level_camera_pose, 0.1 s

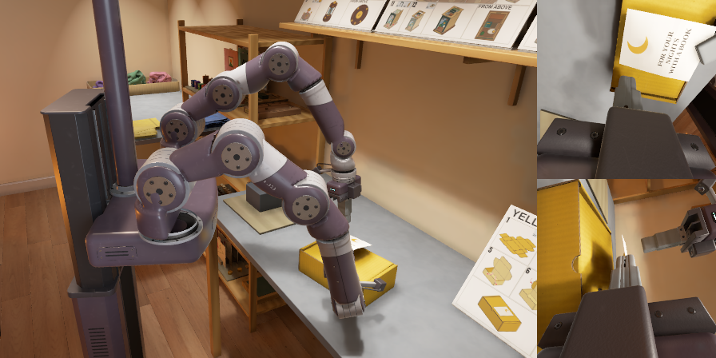R 200 632 973, 7 5 100, -1 -100 5, 0. L 230 595 1083, 11 99 -2, -75 7 -66, 0. Base. Camera 756, 1 40 92, 100 -2 0
R550658493507505600499400505000 L558649521511599498425507434000 B500500500

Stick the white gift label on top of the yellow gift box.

R551662492507506600500400506000 L563654513508600498425505434001
